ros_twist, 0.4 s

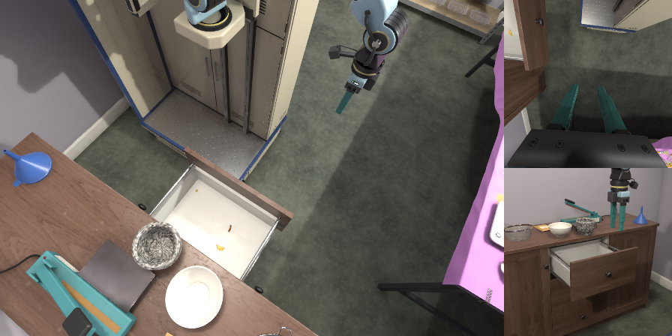R 676 -183 1035, 0 0 -100, -1 100 0, 39. Camera 692 -750 1665, -18 36 -92, 84 55 5

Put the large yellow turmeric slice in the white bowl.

twist: {linear: {x: -0.047, y: -0.202, z: -0.112}, angular: {x: 0.01, y: 0.00, z: 0.09}}
gripper: {position: 0.039}
